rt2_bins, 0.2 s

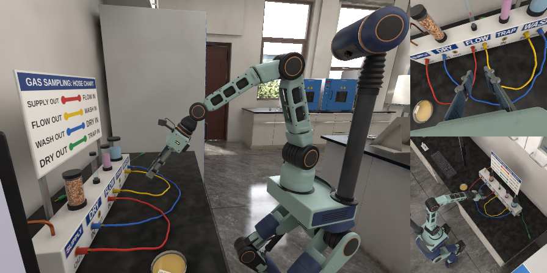R 628 -67 147, 62 -7 -79, -10 -99 0, 32. Base. Camera 617 630 456, -26 -93 -25, -96 26 2

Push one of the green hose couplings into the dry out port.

0 128 128 128 128 128 128 196 129 116 128
